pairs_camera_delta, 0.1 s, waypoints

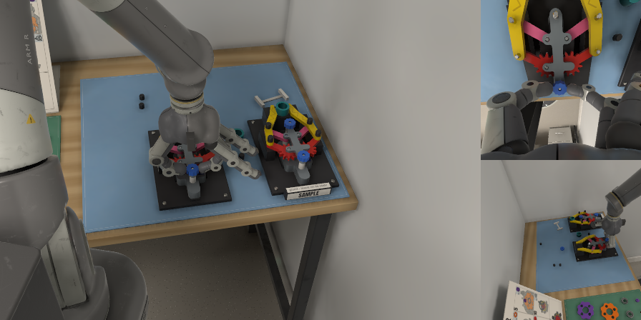R -95 22 1093, 0 70 72, 99 -9 9, 22, tips 0 -26 158, 30 125 157, 0 20 160, -30 121 160. Base. Camera 1658, 5 -70 -71

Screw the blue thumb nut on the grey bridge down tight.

position x=+0 y=+1 z=+1 rotation rx=-0.1 ry=+1.3 rz=+1.3 grip=-19 thumb thumb_x=+0 thumb_y=+12 thumb_z=-6 index index_x=+0 index_y=-7 index_z=+6 middle middle_x=+0 middle_y=-18 middle_z=-10 ring ring_x=+0 ring_y=-4 ring_z=+4 | base forward=-1 left=+0 turn_left=+0.0
